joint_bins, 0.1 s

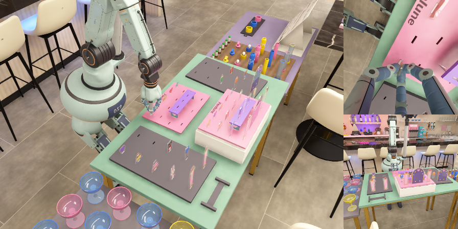R joints 7 3 140 3 27 -9, 269 -37 45, -1 0 -100, 100 -1 -1, 0, tips 0 -10 146, 5 4 146, -5 4 145. Torso joints 190. Base. Camera 859 -901 1019, -35 63 -69, 87 50 1

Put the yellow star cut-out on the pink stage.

128 129 128 128 127 128 70 128 128 128 128 128 128 128 128 128 128 128 128 128
